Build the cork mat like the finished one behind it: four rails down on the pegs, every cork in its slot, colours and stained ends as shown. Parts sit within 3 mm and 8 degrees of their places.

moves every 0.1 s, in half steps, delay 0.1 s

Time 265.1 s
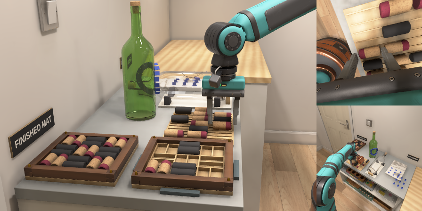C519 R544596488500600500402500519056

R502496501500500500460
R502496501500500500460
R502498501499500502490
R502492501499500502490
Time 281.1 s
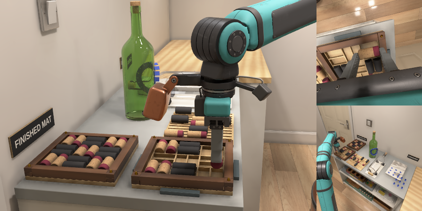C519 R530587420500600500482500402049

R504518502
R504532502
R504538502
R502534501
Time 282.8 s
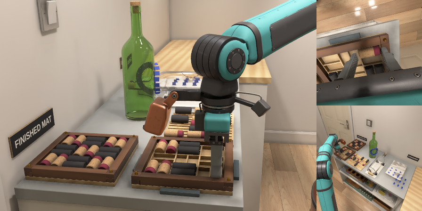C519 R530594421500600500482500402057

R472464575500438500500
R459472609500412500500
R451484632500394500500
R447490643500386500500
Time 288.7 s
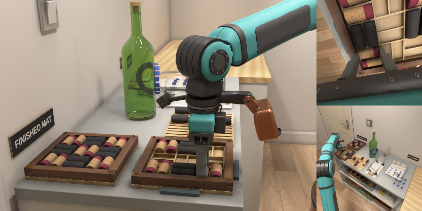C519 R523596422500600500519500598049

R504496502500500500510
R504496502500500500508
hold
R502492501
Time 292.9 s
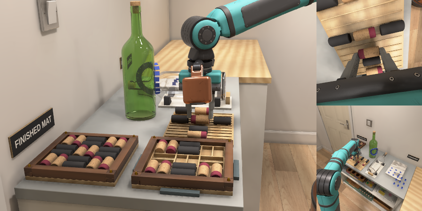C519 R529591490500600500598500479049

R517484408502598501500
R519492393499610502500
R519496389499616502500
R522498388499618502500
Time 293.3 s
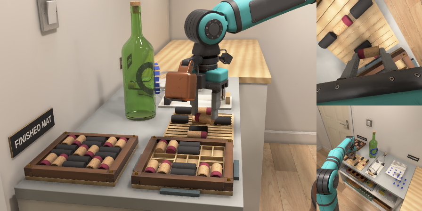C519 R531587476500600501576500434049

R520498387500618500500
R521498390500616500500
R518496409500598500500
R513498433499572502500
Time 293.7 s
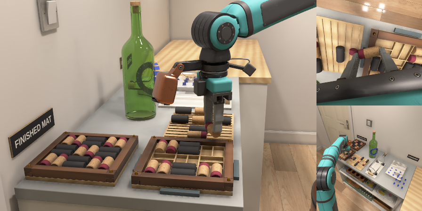C519 R534587457500600501515501401049

R507498463499542502500
hold
R504496497
hold
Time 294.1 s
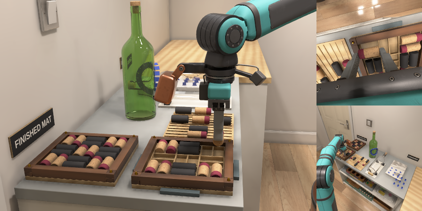C519 R535588448500600501482500402049

hold
R502506501
R502516501
R502530501
R504536502
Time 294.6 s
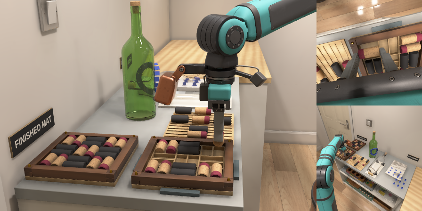C519 R535589448500600500482500402049

R504534502
R502524501
R502512501
hold
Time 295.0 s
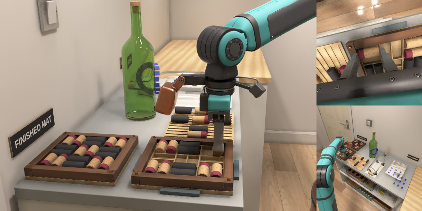C519 R535595448500600500482500402049

hold
hold
R502496501498500499510
R502496501498500499508
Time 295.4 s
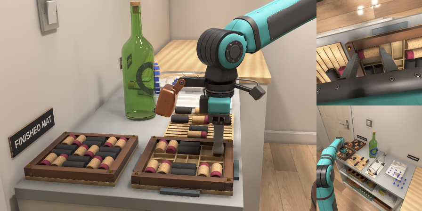C519 R535596448500600500482500402049

hold
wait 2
R504488502
R504478506500496500500
R502468528500484500500
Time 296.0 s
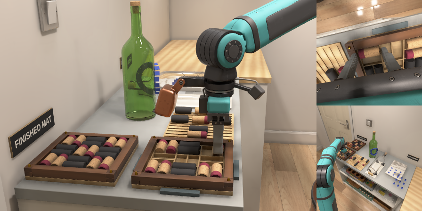C519 R535595448500600500482500402057

R501464556500466500500
R501470597500442500500
R502478628500420500500
R499488651500406500500
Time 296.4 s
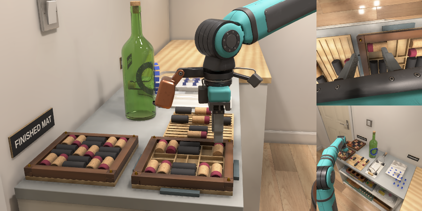C519 R535590455501600500498500400057

R498490662499400502500
R499492665501398503500
R501492665502398501500
R500494663502398501500
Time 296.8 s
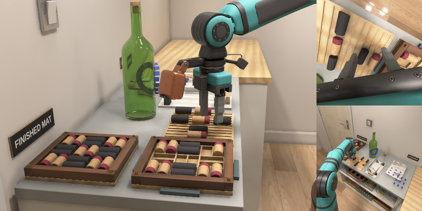C519 R535589482500600499553499415057

R499496660500400500500
R499504642500412500500
R500510618502426501500
R502518577503452499500
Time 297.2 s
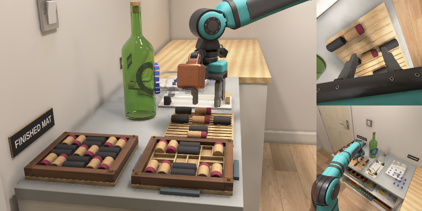C519 R535589509500600499591500459057

R501520543503472499500
R503512517
hold
hold
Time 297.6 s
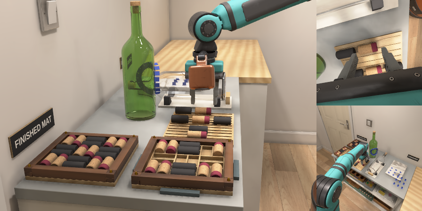C519 R535592519500600500598500481057

R502498501
hold
hold
hold
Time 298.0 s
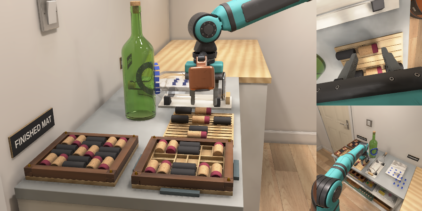C519 R535592519500600501598500481057

R502502501
R504508502499498502500
R504518502
R504522502
R502516501
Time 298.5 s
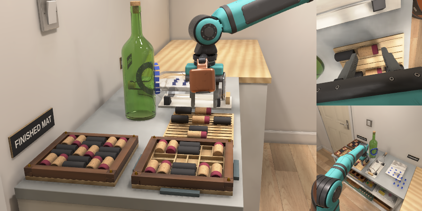C519 R535595520500600500598500481057

hold
hold
hold
R502496501500500500460
R502498501500500500460
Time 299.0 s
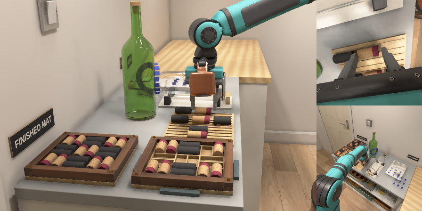C519 R535596520500600500598500481057

R502498501500500500460
R502498501500500500490
R502496501500500500490
R502488501500500500490
R503478499
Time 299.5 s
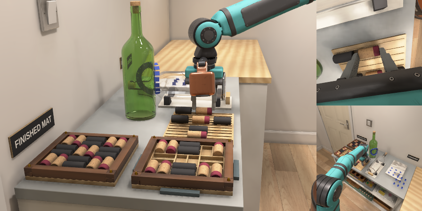C519 R535596520500600500598500482049

R503462495500504500500
R502450483500512500500
R499450453500532500500
R495458420500552500500
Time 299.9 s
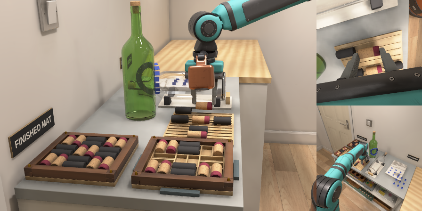C519 R534590518500600500597500478049

R492474380500576500500
R489486354500590500500
R489492341499600502500
R489496336499604502500
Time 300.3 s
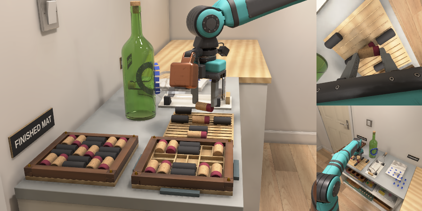C519 R533586498501600501578500438049

R489496336499606502500
R489498336497606501500
R489500341497602501500
R490502352499594502500
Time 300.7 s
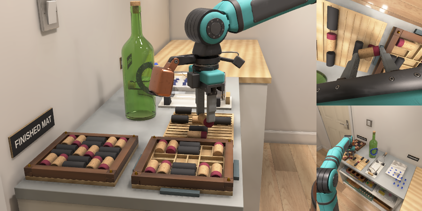C519 R530586470500600501527501404049

R493502383499574502500
R496502418500552500500
R500500460498528499500
R501498485
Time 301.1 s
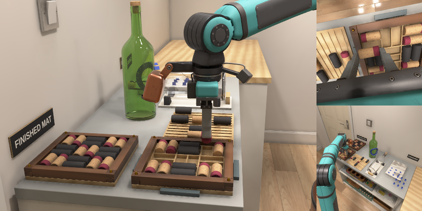C519 R528587451500600501487501401049

hold
R502496501
hold
R502498501
R502506501
R504518502
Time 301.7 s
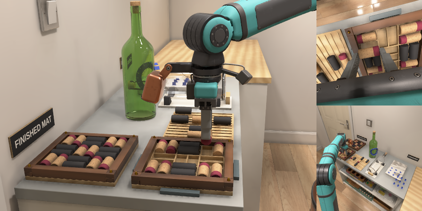C519 R528587449501600500482500402049

R502530501
R503538499
R503534499499502502500
R504524502
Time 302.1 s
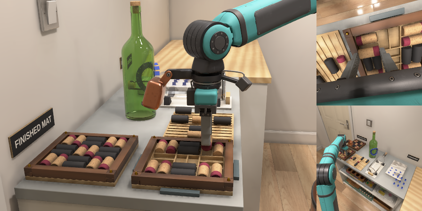C519 R528592449501600500482500402049

R504512502
hold
hold
hold
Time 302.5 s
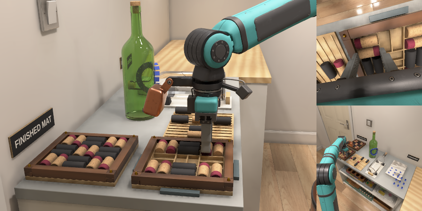C519 R528596449500600500481500402049

R502496501500500500510
R502496501500500500508
hold
R502492501500498500500
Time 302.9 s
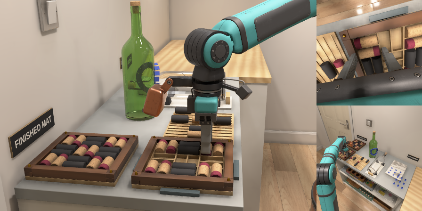C519 R528596449500600500481500402057

R503482504
R499472520500488500500
R496464545500474500500
R490466584500448500500
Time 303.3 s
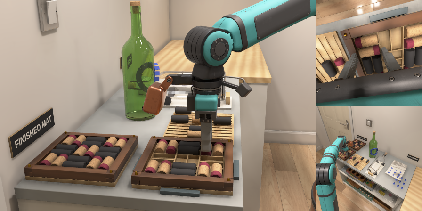C519 R528594449500600500483500401057

R486474623500426500500
R485484649499410502500
R480490662499402502500
R481494665500398500500
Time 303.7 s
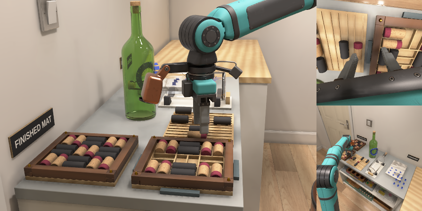C519 R526589467500600500520500402057

R479494666502398501500
R480494666502398501500
R480492666500398500500
R482498654500406500500
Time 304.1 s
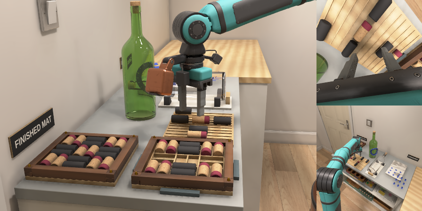C519 R522589495500600500572500431057

R483508634500418500500
R488516597502440501500
R495520560502462501500
R499516529502482501500
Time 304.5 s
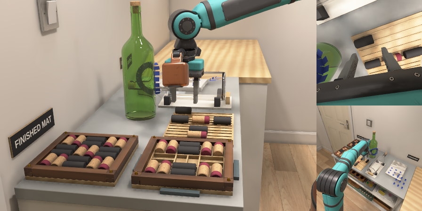C519 R520590517500600499596500471057

hold
hold
hold
R503498499
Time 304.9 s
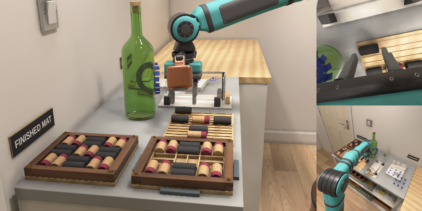C519 R519592523500600500599500483057

R502504501
R502510501500502500500
R502518501
R502520501
R502514501
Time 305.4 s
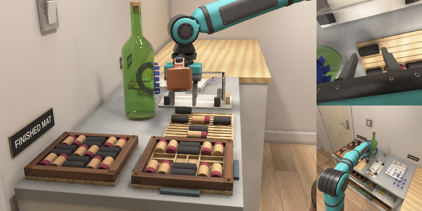C519 R519594523500600500598500482057

R502506501
hold
hold
hold
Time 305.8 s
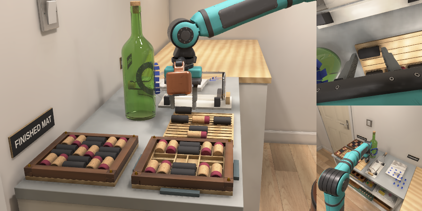C519 R519596523500600500598500482057

R502496501500500500460
R502496501500500500460
R502496501500500500460
R502498501500500500490
R502492501500500500490
R502484501500500500490
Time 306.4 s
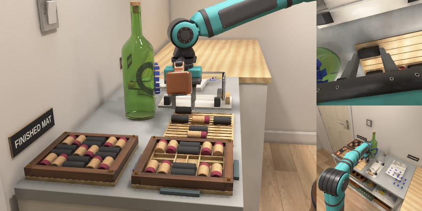C519 R519596523500600500598500482049

R502470496
R504454488
R502448463
R501454429500502500500
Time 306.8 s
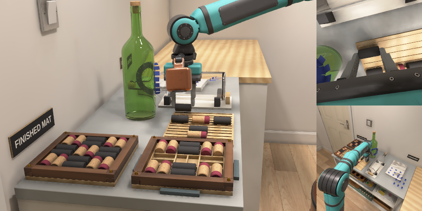C519 R519593522500600500598500482049

R496468391
R489482359499502502500
R482490342499502502500
R475494334
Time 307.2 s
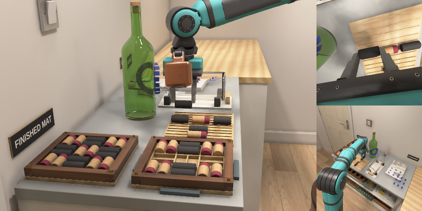C519 R518587506500600500598500481049

R469496333
R463498335
R462498337498498499500
R461498336
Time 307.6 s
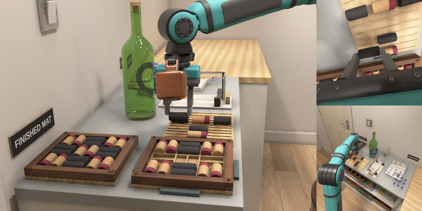C519 R512586478500600501598500480049

R459498339
R461500345
R467502368
R476504399
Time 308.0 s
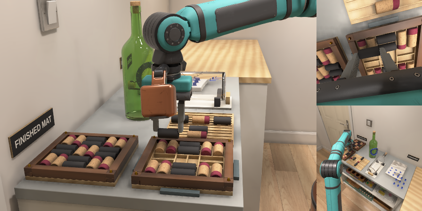C519 R506586453500600500598500481049

R485502439
R494498471
hold
hold
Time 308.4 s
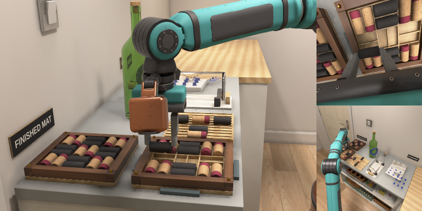C519 R501588437500600500598500481049

hold
R503508504
R503518504
R503532504
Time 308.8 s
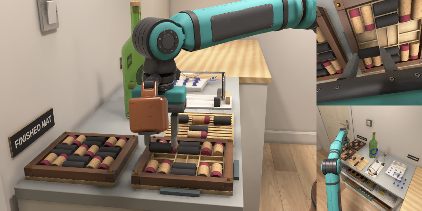C519 R501588436500600500598500481049

R501536503
R502532501
R502524501
hold
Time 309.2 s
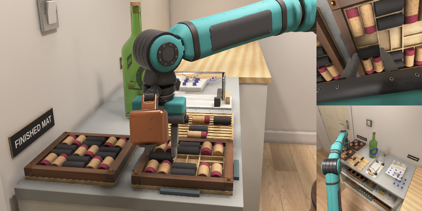C519 R501594436500600500598500481049

hold
hold
R504498502500498500510
R504498502500498500508
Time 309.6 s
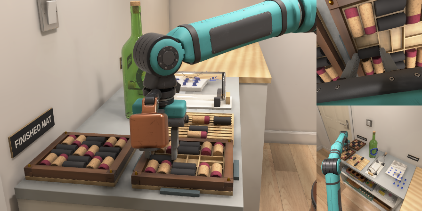C519 R501596436500600500598500481049

hold
R503490504
R504480506
R508468529
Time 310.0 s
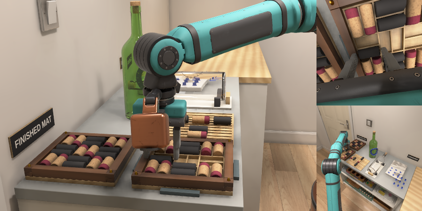C519 R501595437500600500598500482057

R513460560
R522464605
R528476641
R534486666500502500500
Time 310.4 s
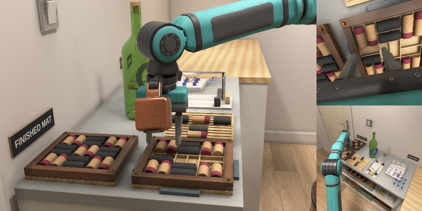C519 R503590448500600500598500482057

R536492676
R537492679
R537494679
R536498667
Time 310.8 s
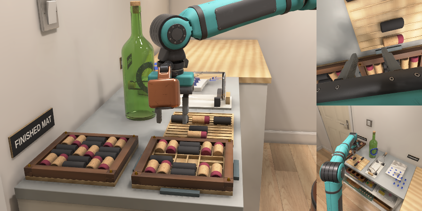C519 R509589477500600499598500481057

R531506649
R524514610
R516520568
R507516530
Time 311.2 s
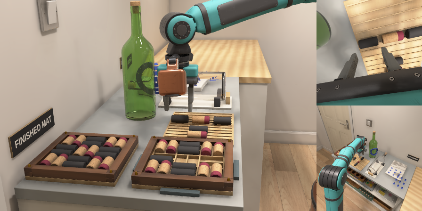C519 R514591501500600499598500481057

hold
hold
hold
R502502501
R501508503500498500500
